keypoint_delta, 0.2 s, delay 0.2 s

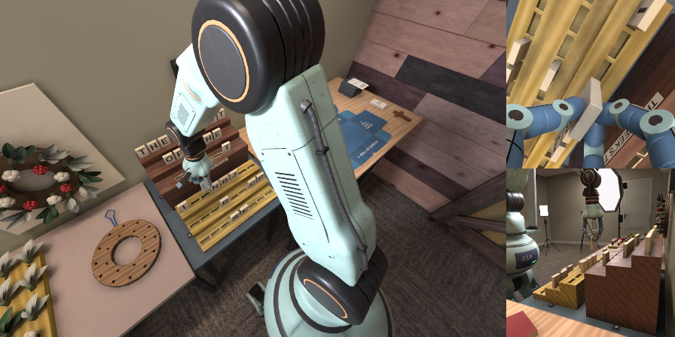R -175 592 378, -1 100 0, -63 -1 78, 5, tips 0 -14 145, 5 7 143, -5 7 143. Base. Camera 790, 0 80 59, 100 0 0

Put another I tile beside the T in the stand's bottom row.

R517492592511499487491499513t500526484i475482477m524482477 B500500500
